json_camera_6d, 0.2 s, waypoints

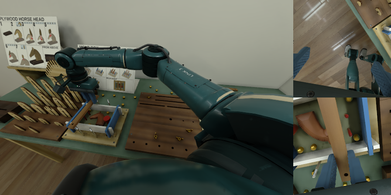R -273 16 485, -1 73 68, -99 -10 10, 21. L -490 37 166, 0 73 68, 85 -36 38, 110. Base. Head -31 43. Camera 438, 0 -73 -68
{"right": {"position": [-0.273, 0.016, 0.485], "rotation": [-0.144, 0.671, -0.727, -0.990, -0.102, 0.102], "gripper": 0.021}, "left": {"position": [-0.490, 0.037, 0.166], "rotation": [-0.523, -0.581, 0.623, 0.852, -0.357, 0.383], "gripper": 0.110}, "base": [0.000, 0.000, 0.000], "head": [-0.549, 0.750]}

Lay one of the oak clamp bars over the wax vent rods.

{"right": {"position": [-0.273, 0.019, 0.488], "rotation": [-0.144, 0.671, -0.727, -0.990, -0.102, 0.102], "gripper": 0.000}, "left": {"position": [-0.490, 0.037, 0.166], "rotation": [-0.523, -0.582, 0.623, 0.852, -0.357, 0.383], "gripper": 0.110}, "base": [0.000, 0.000, 0.000], "head": [-0.548, 0.750]}
